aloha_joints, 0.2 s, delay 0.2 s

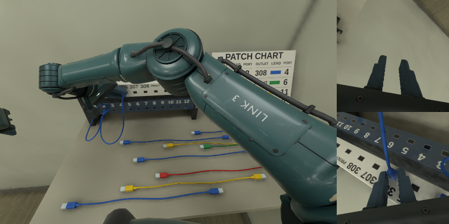R joints 108 -20 -121 50 -101 98 -120, 588 8 173, 51 -63 -59, 15 74 -66, 17. L joints 129 67 -123 128 -116 75 -100, 471 312 175, 61 20 -77, -29 96 1, 23. Torso joints 441. Base. Head -17 39. Camera 109 -26 445, 74 -23 -63, -30 -95 0
[2.256, 1.170, -2.148, 2.234, -2.021, 1.313, -1.742, 0.21, 1.886, -0.344, -2.107, 0.881, -1.771, 1.702, -2.088, 0.16, 0.441, 0.000, 0.000, 0.000, -0.301, 0.681]

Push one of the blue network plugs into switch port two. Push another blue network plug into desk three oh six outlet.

[2.258, 1.173, -2.147, 2.237, -2.021, 1.315, -1.742, 0.21, 1.907, -0.327, -2.100, 0.949, -1.776, 1.705, -2.041, 0.06, 0.441, 0.000, 0.000, 0.000, -0.301, 0.681]
